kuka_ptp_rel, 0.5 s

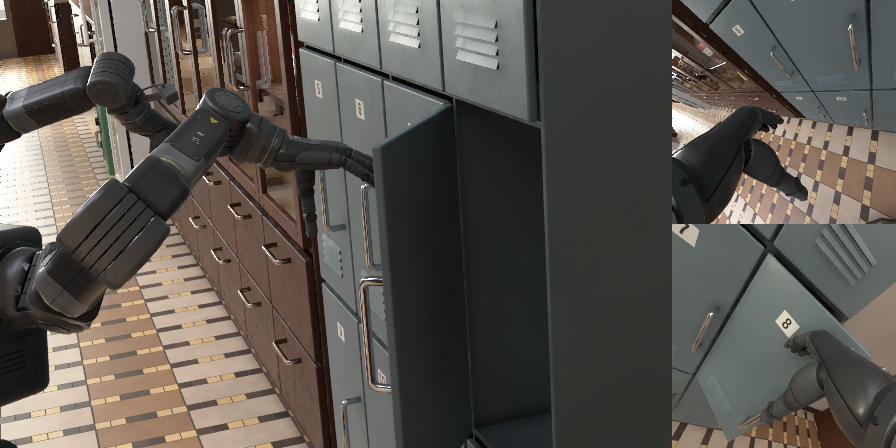R joints 61 132 -25 127 79 -75 68, 298 -543 1128, 21 -28 -94, 57 -74 35, 96, tips 15 -12 123, 21 106 124, 4 106 125, -12 107 122, -27 104 102. L joints 123 5 -80 81 77 -97 75, 510 -72 1098, 0 0 -100, -100 0 0, 96, tips 15 12 123, 21 -106 124, 4 -106 125, -13 -107 122, -28 -104 102. Torso joints 193. Camera -1012 -1282 1538, 83 48 -27, 48 -87 -9

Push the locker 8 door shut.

R: PTP_REL {A1 2.69, A2 -5.81, A3 -16.30, A4 -5.55, A5 -28.38, A6 10.66, A7 8.16}
R: SET_ring({ring_x 0.1, ring_y 1.1, ring_z -0.6})
R: SET_little({little_x 1.1, little_y -0.1, little_z -0.7})
L: PTP_REL {A1 -0.01, A2 0.12, A3 0.02, A4 0.11, A5 0.01, A6 0.00, A7 0.01}
